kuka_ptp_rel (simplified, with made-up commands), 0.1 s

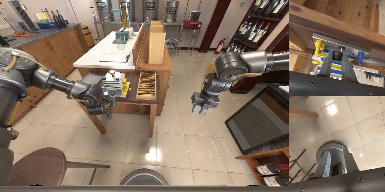R joints 120 41 -127 122 -65 10 1, 451 -300 945, 0 0 -100, -26 -97 0, 30. L joints 102 28 -132 121 -48 -63 -4, 590 233 897, 81 2 -58, -4 100 -3, 21. Torso joints 704. Base. Head 0 46. Camera 131 1 1401, 70 0 -72, 0 -100 0

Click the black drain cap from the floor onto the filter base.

R: PTP_REL {A1 0.13, A2 -0.05, A3 0.05, A4 -0.02, A5 -0.07, A6 0.17, A7 0.03}
L: PTP_REL {A1 -0.71, A2 2.69, A3 -1.99, A4 -0.99, A5 13.20, A6 1.19, A7 -13.72}
L: GRIP(0.3)
SET_torso({t1 -1.1})
